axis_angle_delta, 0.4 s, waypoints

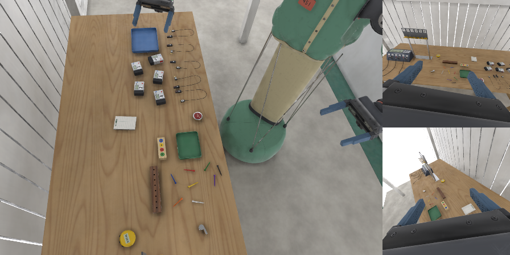R 658 -415 490, 81 39 -43, 42 -91 -4, 110. L 595 289 494, 75 -56 -35, -64 -74 -18, 110. Camera 1179 168 1116, -41 -27 -87, -64 76 6

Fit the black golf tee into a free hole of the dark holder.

right position: 0.3 2.6 -1.9; rotation: -0.17 0.28 0.95 2.4; gripper: 6.0
left position: 0.0 0.0 0.0; rotation: -0.26 -0.96 -0.01 0.1
